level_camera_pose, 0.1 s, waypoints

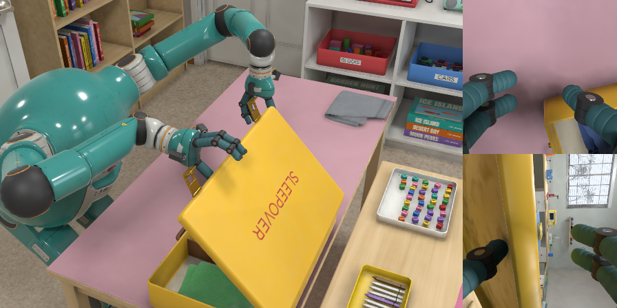R -2 670 907, 90 14 -42, 12 -99 -5, 54, tips 0 -37 146, 12 35 147, -12 35 147. L 66 799 1291, -1 100 0, 72 1 -70, 39, tips 0 28 146, 12 -28 147, -12 -27 146. Base. Camera 978, -1 58 82, 100 1 0
R499668477590514458512401495054t500500500i500500500m500500500 L516700573499600500572501430039t500500500i500500500m500500500 B500500500

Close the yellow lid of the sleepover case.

R496670478589518457516402493054m500499500 Lt500501500m500499500
